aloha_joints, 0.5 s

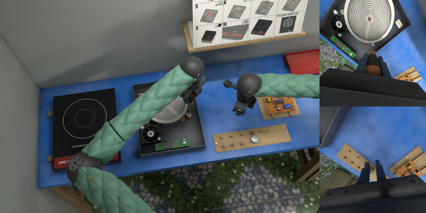R joints 65 43 -81 116 -111 90 23, 656 -121 117, 0 0 -100, 75 -66 0, 17. L joints 65 34 -69 107 71 -101 95, 732 79 201, 0 1 -100, 47 -88 0, 29. Torso joints 768. Base. Camera 105 317 1415, 46 -8 -89, -26 -96 -5
[1.129, 0.598, -1.208, 1.870, 1.237, -1.767, 1.661, 0.26, 1.130, 0.745, -1.415, 2.020, -1.932, 1.577, 0.404, 0.16, 0.768, 0.000, 0.000, 0.000]

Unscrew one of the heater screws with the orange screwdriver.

[1.065, 0.583, -1.132, 1.875, 1.196, -1.811, 2.359, 0.00, 1.130, 0.745, -1.415, 2.020, -1.931, 1.577, 0.404, 0.16, 0.767, 0.000, 0.000, 0.000]
